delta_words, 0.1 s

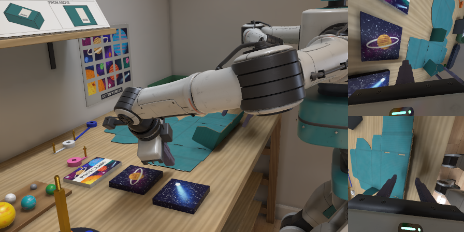R 192 347 1039, -36 92 18, 82 40 -41, 66. L -27 375 784, 24 76 60, 4 -62 78, 0. Base. Camera 1216, -1 31 95, 100 4 0

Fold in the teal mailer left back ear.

R left 7 down 16 away 4 close 40 L right 1 away 1 open 1 B500500500
